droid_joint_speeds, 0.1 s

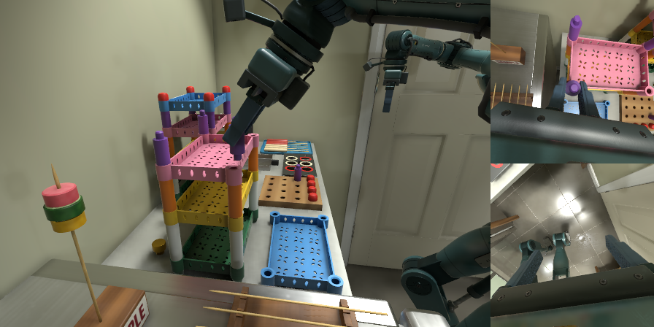R joints 111 72 -96 126 -76 98 -126, 347 -288 233, 0 0 -100, 0 -100 0, 110. L joints 112 74 -98 99 -102 73 36, 536 436 285, 56 10 -82, 18 -98 0, 21. Torso joints 341. Base. Camera 348 751 379, 45 -82 -36, -88 -48 -2

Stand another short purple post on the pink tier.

[0.00, 0.00, 0.00, -0.01, 0.00, 0.00, 0.00, 0.00, -0.11, -0.04, -0.04, -0.06, -0.05, -0.14, 0.03, 1.00, 0.000, 0.000, 0.000, 0.00]
